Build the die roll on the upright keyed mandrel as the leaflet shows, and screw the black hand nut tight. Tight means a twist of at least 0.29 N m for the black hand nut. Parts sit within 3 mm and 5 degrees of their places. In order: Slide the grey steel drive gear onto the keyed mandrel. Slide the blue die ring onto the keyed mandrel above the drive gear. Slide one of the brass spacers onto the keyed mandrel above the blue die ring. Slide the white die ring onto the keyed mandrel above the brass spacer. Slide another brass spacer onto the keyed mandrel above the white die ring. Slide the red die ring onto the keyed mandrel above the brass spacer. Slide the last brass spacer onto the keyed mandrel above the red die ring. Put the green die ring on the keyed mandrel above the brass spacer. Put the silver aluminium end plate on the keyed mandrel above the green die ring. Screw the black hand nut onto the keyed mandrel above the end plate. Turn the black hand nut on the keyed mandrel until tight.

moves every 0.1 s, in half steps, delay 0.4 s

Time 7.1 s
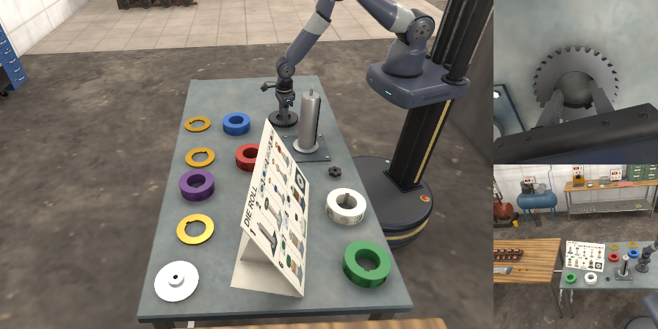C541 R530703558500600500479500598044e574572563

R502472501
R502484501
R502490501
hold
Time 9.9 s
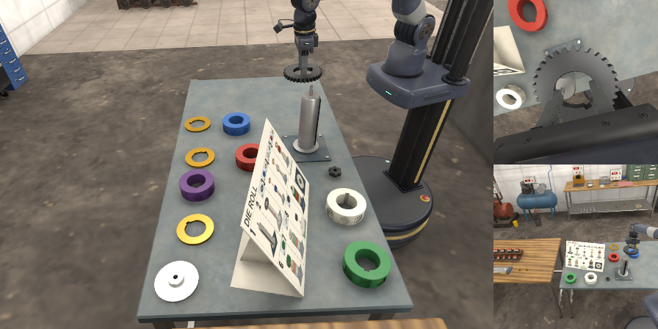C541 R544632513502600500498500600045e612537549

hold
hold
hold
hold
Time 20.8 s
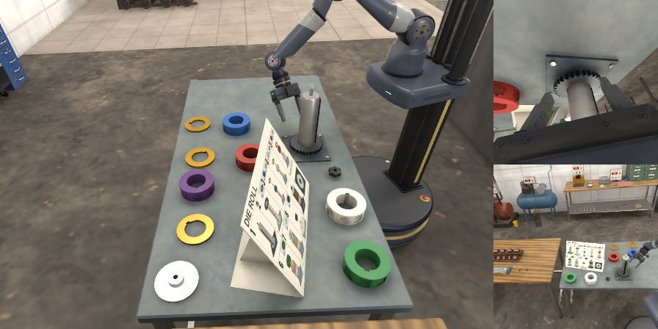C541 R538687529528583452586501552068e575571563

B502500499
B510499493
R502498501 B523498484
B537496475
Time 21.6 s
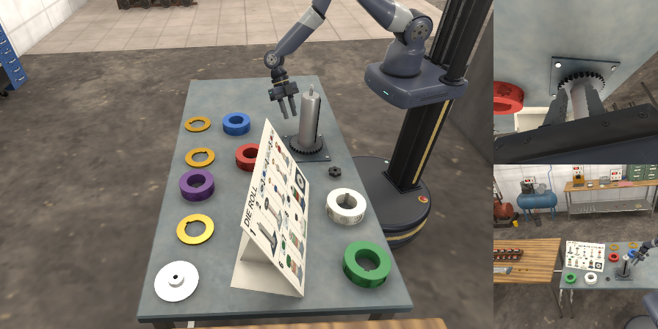C541 R533686531527584452587501550029e570571564

B560493458
B554493462
B546494468
B536496475
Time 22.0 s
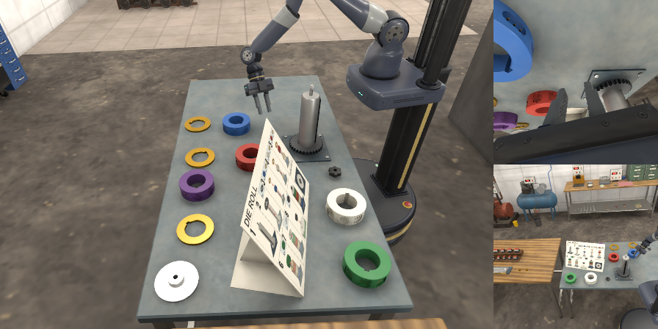C541 R502687544521584449592500538029e539571574

B524498483
hold
hold
hold
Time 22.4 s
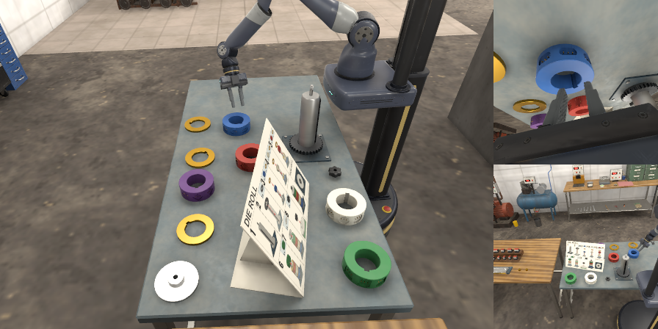C541 R479687557516584447596500529029e523571581

hold
hold
hold
hold
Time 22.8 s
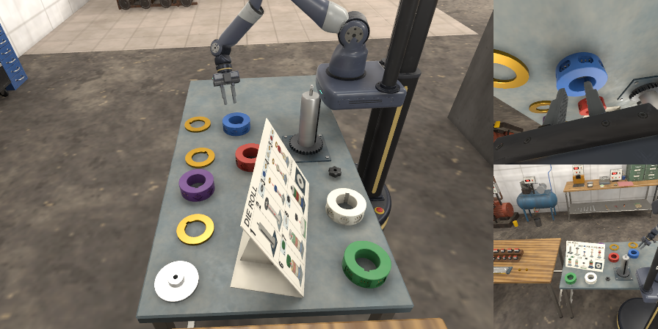C541 R473686561514584447596500526029e517571584

R504500495506498502500
R506502489512496504500
R512502476525490507500
R515504468535486510500
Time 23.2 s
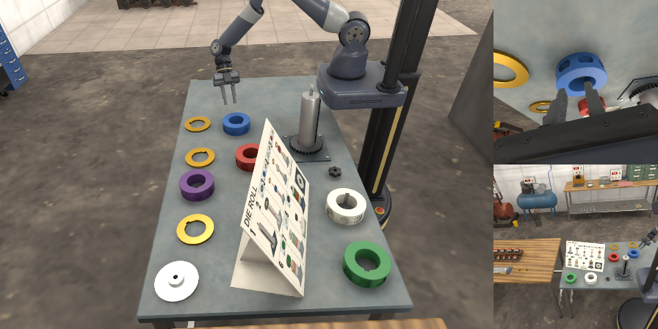C541 R473687561514584447596500526029e517571584

R520506459543484517500
R521508458546484519500
R518506461542484518500
R513506467534486515500
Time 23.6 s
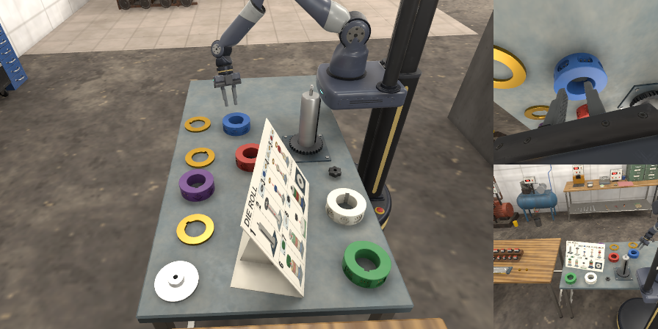C541 R474687557513590459595500531029e518568579

R509504479522492510500
R507500488513496506500
R505498497507498503500
hold
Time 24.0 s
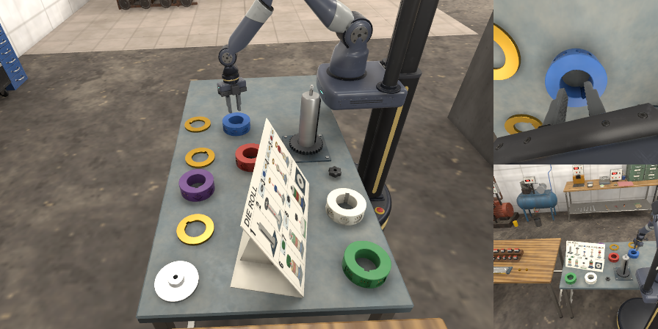C541 R478689548503600493590501544029e524561560

hold
hold
hold
hold
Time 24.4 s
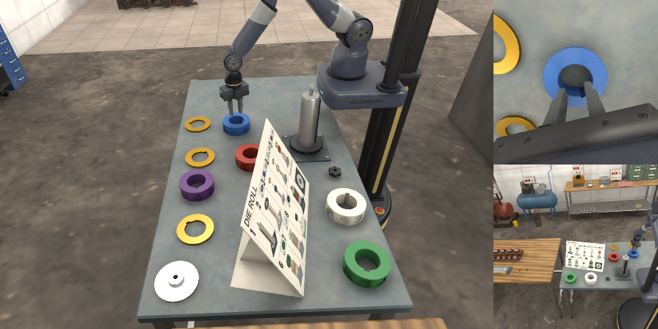C541 R479690546500600500589500545029e525560556

R500500503
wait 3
R502518501
R502536501
R502540501
R502534501
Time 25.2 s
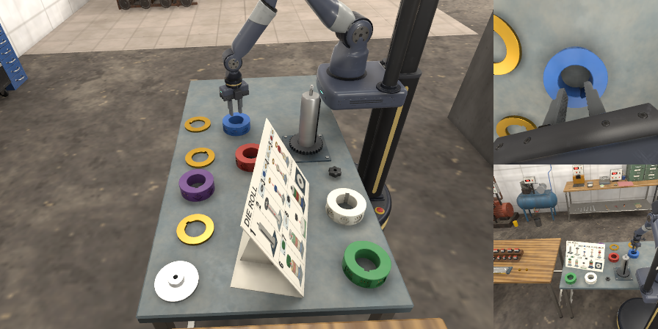C541 R478690546500600500589500545029e525560556

R502526501
R502514501500500500536
R502506501
R502502501
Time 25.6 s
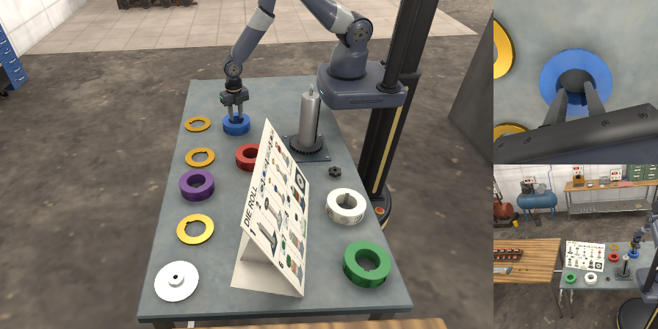C541 R478698546500600500589500545029e521566555

hold
R502500501
hold
hold
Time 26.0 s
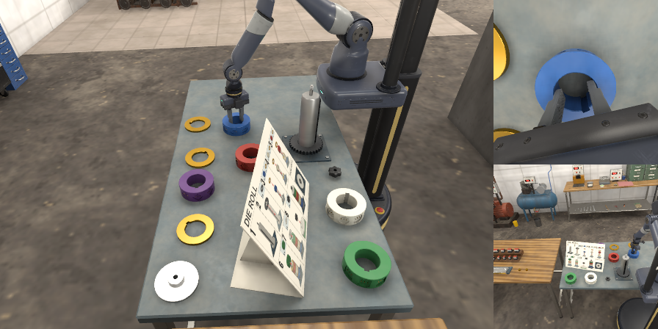C541 R478700546500600500589500545042e520567555

R502498501
R502494501
R502486501
R500474500
R502460501
R502452501
R502448501
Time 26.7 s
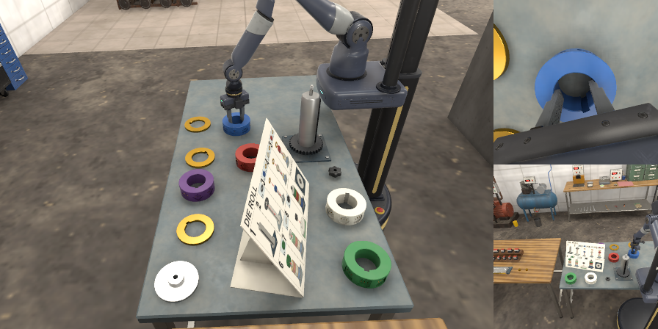C541 R478699546500600500589500545044e520567555

R502450501
R502462501
R502474501
R502486501
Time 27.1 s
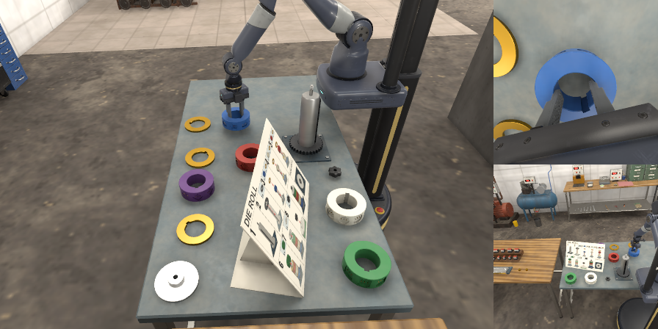C541 R478692546500600500589500545044e523562556

hold
hold
hold
hold
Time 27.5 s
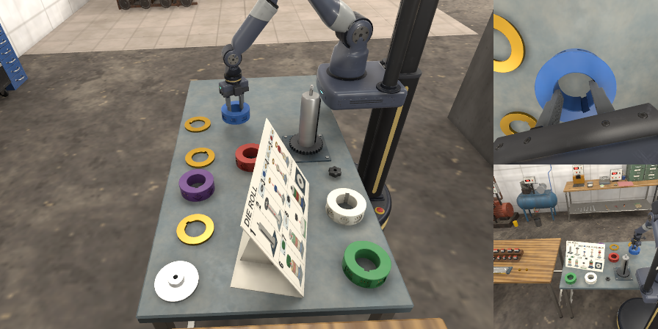C541 R478685546500600500589500545045e527557557

hold
R504482501
R510466497500498500500
R520442491497494500500
R535424482497492500500
R552410473498488499500
R566404466498484499500
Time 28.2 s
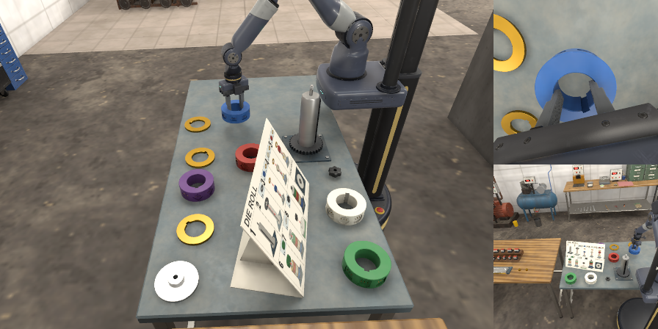C541 R479682546500600500589500546045e529555557

R573404463498482499500
R575406460497480498500
R579408458497480498500
R581410457497480498500
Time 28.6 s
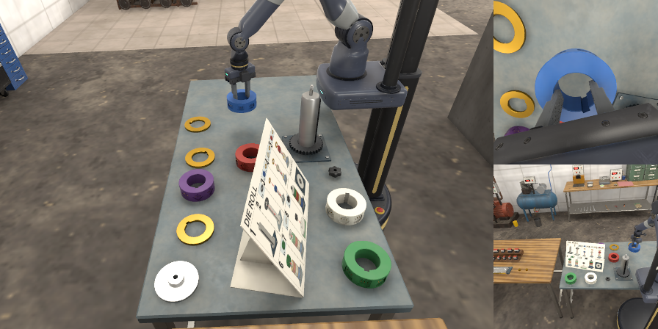C541 R487667541500600499585500552045e539546557

R583414457497480498500
R583418457495480496500
R589420453497478495500
R590428452498476496500
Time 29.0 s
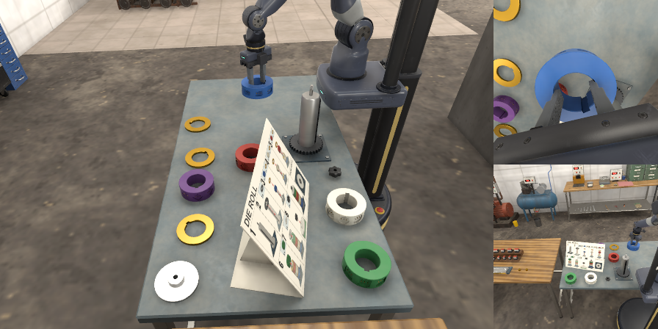C541 R503647532502600497577501564045e559533557

R595446448500476500500
R598468448502476504500
R593492451503478505500
R579508458503480505500
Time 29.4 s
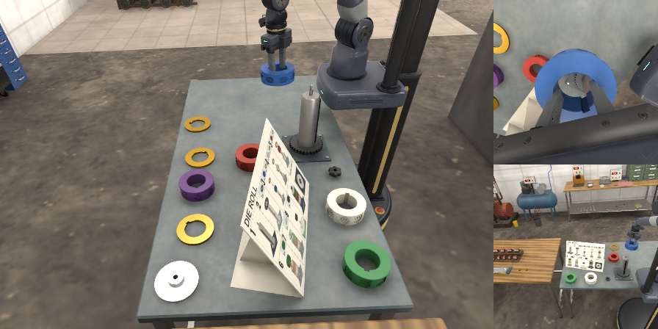C541 R524628520505600496564500577045e583525563

R554512471503486505500
R532510482502492504500
R515504494
hold
